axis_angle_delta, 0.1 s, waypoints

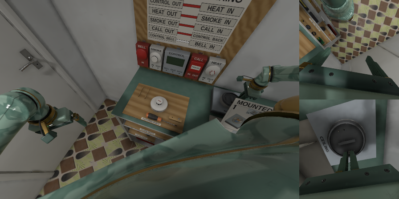R 221 -695 934, -1 0 -100, 74 -68 -1, 8. L 359 231 1050, 0 0 -100, 0 100 0, 110. Base. Camera 90 -27 1513, 50 -21 -84, -38 -92 0

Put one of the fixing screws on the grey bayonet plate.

right position: 0.1 0.0 -0.7; rotation: 0.18 -0.74 -0.65 0.5; gripper: 0.0
left position: 0.0 0.0 -0.1
base: 0.0 0.0 0.0
